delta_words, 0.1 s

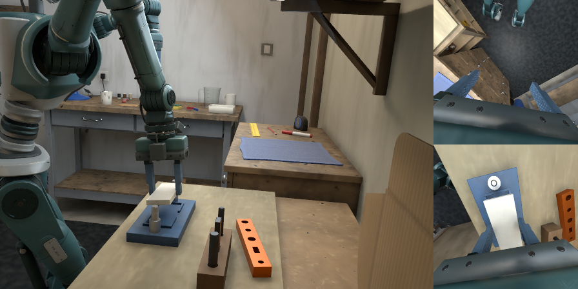R -101 305 804, 11 99 -7, 99 -12 -12, 51. L -242 58 1379, 0 100 0, -56 0 83, 110. Base. Camera 409, 1 23 97, 100 -5 0

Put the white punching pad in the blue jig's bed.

R left 1 down 20 near 1 tipaway 0 close 10 L right 0 B500500500
